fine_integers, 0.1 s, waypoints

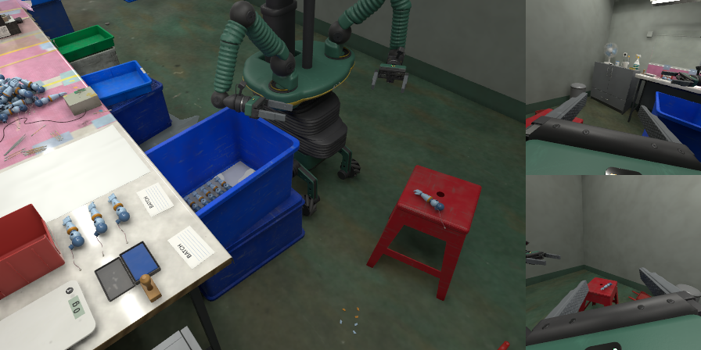R 293 -424 831, 88 48 -7, 48 -83 29, 110. L 427 63 766, 42 -91 -7, -91 -42 -3, 110. Base. Camera 1062 -1226 1617, -54 46 -71, 69 72 -5
29301,-42408,83138,-20324,-8482,-20399,11000,42660,6281,76587,15742,-10413,14922,11000,0,0,0

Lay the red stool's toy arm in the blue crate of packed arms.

31421,-41615,81156,-20586,-8579,-19193,10700,42535,6184,76571,15734,-10419,14931,11000,-17,-36,6
